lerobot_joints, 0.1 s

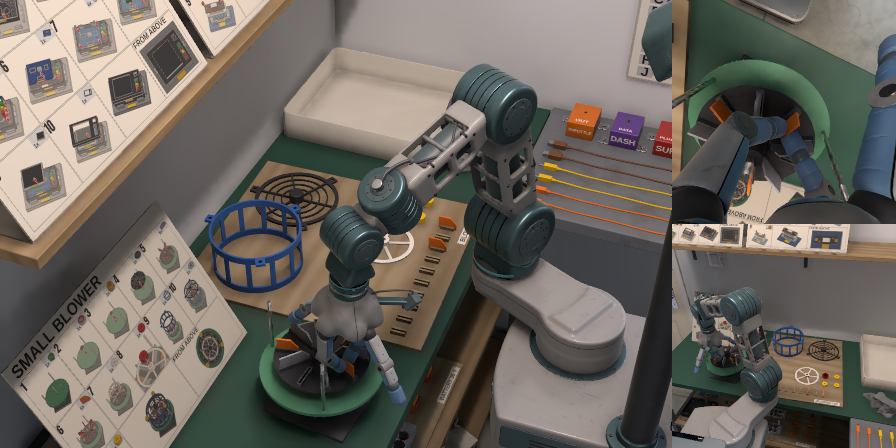R joints 27 -87 6 114 7 59 -11, 394 203 987, 6 -1 -100, 41 91 1, 0, tips 0 -9 158, 115 0 146, 0 9 158, -114 0 146. Torso joints 591. Base. Camera -26 1258 2218, 29 -71 -64, -93 -36 -2
{"j1.pos": 27.0, "j2.pos": -87.5, "j3.pos": 6.0, "j4.pos": 114.0, "j5.pos": 6.8, "j6.pos": 58.8, "j7.pos": -11.3, "grip.pos": 0, "thumb_x.pos": 0.0, "thumb_y.pos": -8.8, "thumb_z.pos": 157.8, "index_x.pos": 114.7, "index_y.pos": 0.0, "index_z.pos": 145.8, "middle_x.pos": 0.0, "middle_y.pos": 9.5, "middle_z.pos": 158.0, "ring_x.pos": -113.7, "ring_y.pos": 0.0, "ring_z.pos": 145.8, "t1.pos": 590.7, "forward.pos": 0.0, "left.pos": 0.0, "turn_left.pos": 0.0}

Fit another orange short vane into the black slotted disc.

{"j1.pos": 27.0, "j2.pos": -87.5, "j3.pos": 6.2, "j4.pos": 114.2, "j5.pos": 6.7, "j6.pos": 58.3, "j7.pos": -11.2, "grip.pos": 0, "thumb_x.pos": 0.0, "thumb_y.pos": -5.5, "thumb_z.pos": 155.6, "index_x.pos": 114.6, "index_y.pos": 0.0, "index_z.pos": 145.9, "middle_x.pos": 0.0, "middle_y.pos": 3.7, "middle_z.pos": 154.9, "ring_x.pos": -113.7, "ring_y.pos": 0.0, "ring_z.pos": 145.8, "t1.pos": 590.7, "forward.pos": 0.1, "left.pos": 0.0, "turn_left.pos": 0.0}
